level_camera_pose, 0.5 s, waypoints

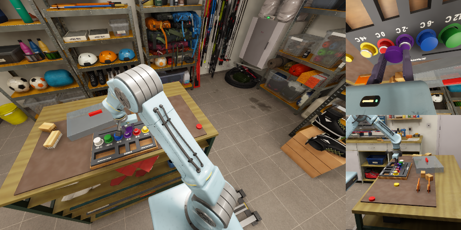R -269 575 454, 0 100 1, -94 1 -34, 36. Base. Camera 672, 0 71 70, 100 0 0
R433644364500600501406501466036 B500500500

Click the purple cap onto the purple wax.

R427647364500600501406500465029
